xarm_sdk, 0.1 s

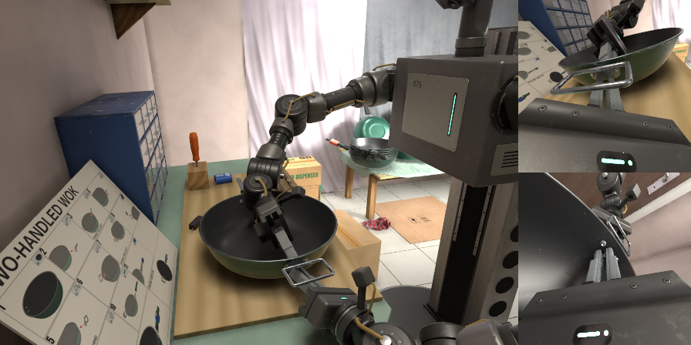R 556 212 76, -17 93 -31, 32 35 88, 7. L 555 243 62, 35 -94 2, -82 -32 -47, 7. Base. Camera 701 727 475, -15 -92 -36, -98 18 -5
right.set_servo_cartesian([556.4, 211.5, 75.9, 109.5, -20.9, -176.7])
right.set_gripper_position(58)
left.set_servo_cartesian([554.7, 243.1, 61.5, -87.5, -61.8, -161.6])
left.set_gripper_position(58)
base.move(0.0, 0.0, 0.0)

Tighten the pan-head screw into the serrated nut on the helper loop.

right.set_servo_cartesian([557.3, 211.2, 73.4, 119.1, -47.3, -191.8])
right.set_gripper_position(0)
left.set_servo_cartesian([554.8, 243.1, 61.3, -87.5, -61.7, -161.7])
left.set_gripper_position(0)
